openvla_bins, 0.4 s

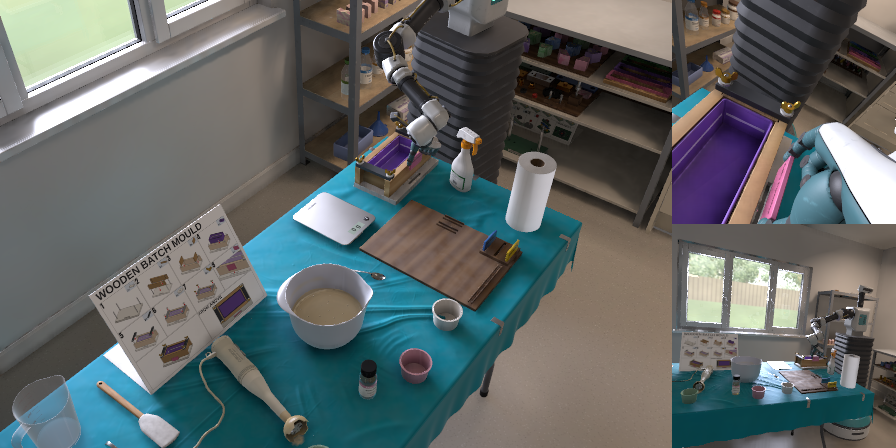R 265 -222 2221, -20 61 76, 60 -54 59, 43, tips 15 7 124, 15 87 125, 6 45 63, -10 42 56, -22 42 51. Base. Camera 1434, 0 -74 -67

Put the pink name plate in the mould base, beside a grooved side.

126 142 142 129 127 127 74 128 128 128 128 128 128 128 128 128 128 128 128 128 128 128 128 128 128
